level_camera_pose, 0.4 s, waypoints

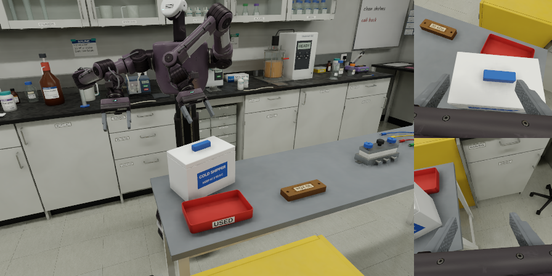R -370 362 964, 15 70 -69, -98 1 -21, 80. L -34 344 1005, 43 71 -56, -80 0 -60, 102. Base. Camera 629, -1 40 92, 100 3 0
R408591491515570431402501479080 L491586501543571444420500440102 B500500500

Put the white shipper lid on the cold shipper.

done
